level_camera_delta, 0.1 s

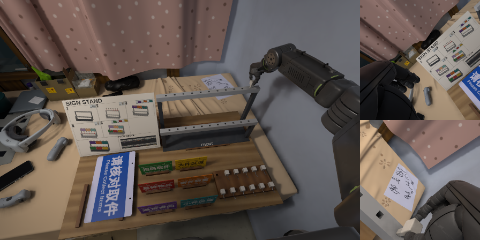R 332 460 616, 12 99 4, -16 -2 99, 8, tips 14 24 104, 14 52 106, 6 38 53, -8 36 47, -18 35 43. L -411 239 80, 0 100 0, 14 0 -99, 81, tips 13 10 103, 18 -89 104, 3 -90 105, -11 -90 102, -24 -88 86. Base. Head -8 50. Camera 821, 0 77 64, 100 0 0

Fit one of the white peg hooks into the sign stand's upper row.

R500503500500500500492t501512496i501487496m500500500r500499501l500500500 L500500500500500500500
